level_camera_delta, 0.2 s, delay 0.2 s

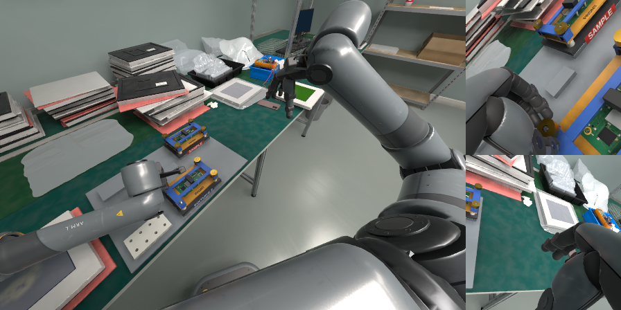R 147 261 441, 0 100 0, -29 0 96, 96, tips 17 -13 122, 29 106 123, 6 107 125, -18 107 121. L -257 503 298, -1 100 -1, 53 0 -85, 23, tips 17 -26 124, 25 -65 125, 6 -65 125, -13 -40 66. Base. Camera 595, 0 75 66, 100 0 0

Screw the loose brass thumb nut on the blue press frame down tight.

R500500500 L499502500500539500481t502476492i499513496m500510496r500500497 B500500500
